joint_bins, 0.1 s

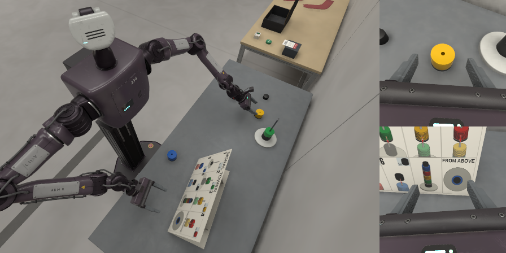R joints 93 91 -141 136 12 -30 -110, 436 -238 991, 78 24 -58, 29 -96 0, 85. L joints 34 71 -72 73 3 -18 -83, 583 583 877, 75 31 -58, 38 -92 0, 85. Torso joints 813. Base. Camera 635 -356 1937, -27 46 -85, 84 54 3

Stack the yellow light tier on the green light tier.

128 128 128 128 128 128 128 196 130 120 128 117 128 132 126 196 128 128 128 128
